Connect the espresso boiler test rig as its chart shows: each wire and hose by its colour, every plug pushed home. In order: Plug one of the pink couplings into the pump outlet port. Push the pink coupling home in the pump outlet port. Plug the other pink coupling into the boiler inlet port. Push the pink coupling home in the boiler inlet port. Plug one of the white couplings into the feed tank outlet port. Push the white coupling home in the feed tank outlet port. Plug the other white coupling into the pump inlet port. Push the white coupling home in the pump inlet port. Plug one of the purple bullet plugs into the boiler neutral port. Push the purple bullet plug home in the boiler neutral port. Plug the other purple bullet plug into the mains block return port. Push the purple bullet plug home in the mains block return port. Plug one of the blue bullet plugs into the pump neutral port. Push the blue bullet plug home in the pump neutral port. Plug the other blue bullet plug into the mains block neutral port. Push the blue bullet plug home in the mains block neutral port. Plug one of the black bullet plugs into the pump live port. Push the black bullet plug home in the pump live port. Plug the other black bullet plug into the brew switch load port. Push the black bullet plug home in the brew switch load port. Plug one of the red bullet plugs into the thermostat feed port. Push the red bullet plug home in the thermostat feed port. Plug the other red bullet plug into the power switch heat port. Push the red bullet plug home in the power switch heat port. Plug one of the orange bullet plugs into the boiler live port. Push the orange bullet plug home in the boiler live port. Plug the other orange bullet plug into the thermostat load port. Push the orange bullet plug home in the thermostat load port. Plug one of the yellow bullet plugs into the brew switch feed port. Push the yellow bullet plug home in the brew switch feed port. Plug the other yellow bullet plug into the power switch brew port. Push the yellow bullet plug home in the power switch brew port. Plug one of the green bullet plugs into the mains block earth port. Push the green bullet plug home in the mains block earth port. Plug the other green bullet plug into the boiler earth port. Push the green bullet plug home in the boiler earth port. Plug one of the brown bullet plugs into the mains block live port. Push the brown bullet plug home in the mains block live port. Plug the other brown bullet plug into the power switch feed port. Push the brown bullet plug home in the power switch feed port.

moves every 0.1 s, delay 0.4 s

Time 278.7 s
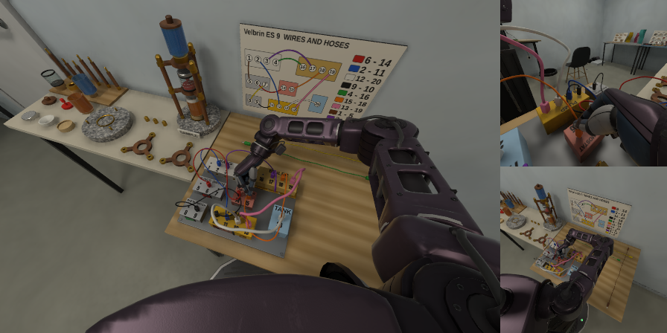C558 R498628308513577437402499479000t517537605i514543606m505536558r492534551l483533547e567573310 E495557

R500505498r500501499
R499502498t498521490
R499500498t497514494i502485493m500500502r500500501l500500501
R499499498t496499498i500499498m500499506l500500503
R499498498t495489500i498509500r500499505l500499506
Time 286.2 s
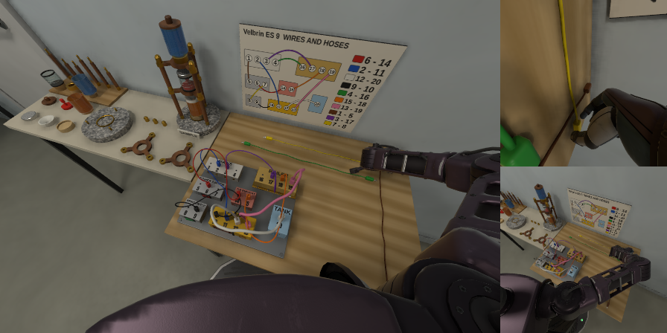C558 R628643340572565475533500594012t513523605i513557605m505536562r492534556l482533551e602565283 E495557

R499499499t500505500i501493500
Rt500503499i500497499
Rt501508497i501492497m500500499r500500498l501500499
Rt501514494i502487494m500500497l501500498
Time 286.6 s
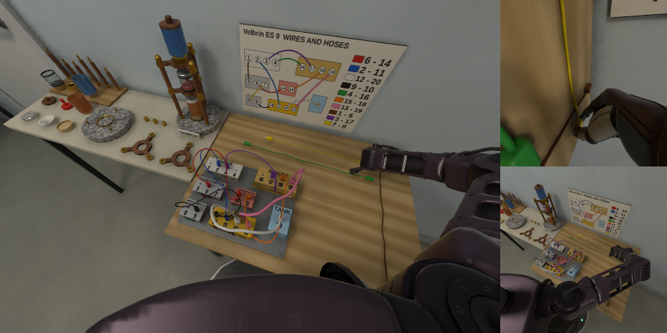C558 R628643341572565475533500594003t513529605i513553606m505536562r492534556l482533551e602565283 E495557

Rt502515494i503485494r500500497
Rt502516494m500500497l501500498
R499500500m500500497r500500498l501500498
Rt502515495r500500498
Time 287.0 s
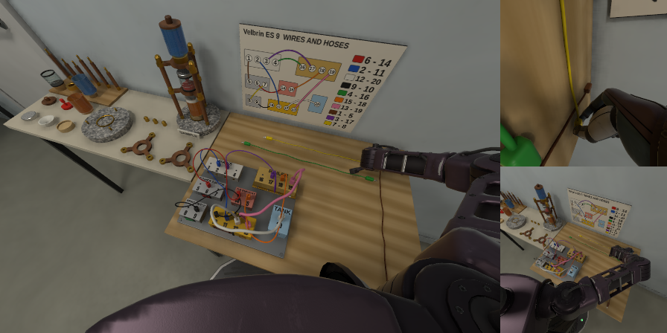C558 R628643340572565475533500595001t513530605i513551606m505537562r492534555l482533550e602565283 E495557

Ri501485494m500500497r500500498l500500498
hold
Rm500500497r500500498l500500498
hold
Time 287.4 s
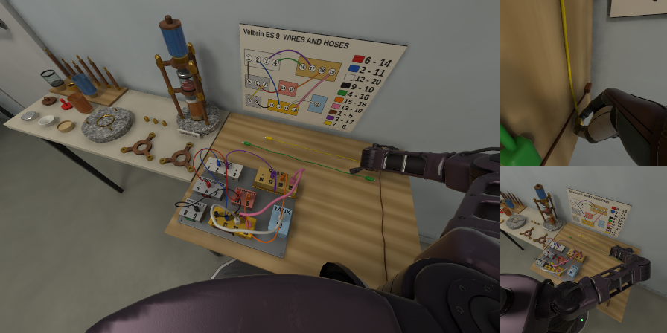C558 R628643341572565475533500594000t513531604i515550605m505537558r492533552l483533547e602565283 E495557

Rm500500498r500500498l500500498
hold
R498495499
R496487499m500501499r500501499l500501499
R490477499501498502500
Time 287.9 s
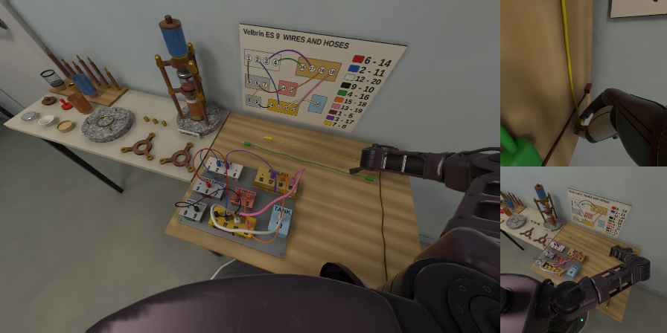C558 R628643341572565475533500594000t512531604i513550605m506537554r492533550l482533545e602565283 E495557

R480471499502494505500
R471468498502489508500
R464466498502486510500r499501499l500501500
R460465498502485511500
